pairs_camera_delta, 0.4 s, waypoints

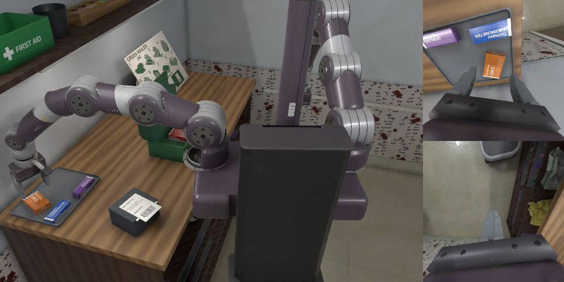R 320 -86 1399, 1 82 57, -100 -1 3, 0. L -584 153 1190, -13 75 65, -64 44 -63, 73. Base. Camera 908, -1 -82 -57

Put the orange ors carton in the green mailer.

R: position x=+0 y=+0 z=+0 rotation rx=+0.0 ry=+0.0 rz=+0.0 grip=+1 | L: position x=-15 y=+56 z=+50 rotation rx=+0.0 ry=-0.4 rz=-0.2 grip=+3 | base forward=+0 left=+0 turn_left=+0.0
